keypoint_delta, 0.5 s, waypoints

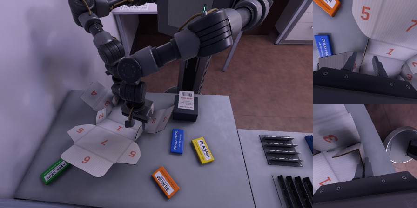R -205 653 509, -2 100 -1, 40 2 92, 3. L -106 589 295, -5 99 -12, -92 0 39, 46. Base. Camera 701, -4 82 57, 100 5 0

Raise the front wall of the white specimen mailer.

R498511499503500504499499496 L493534490514501497489501508 B500500500
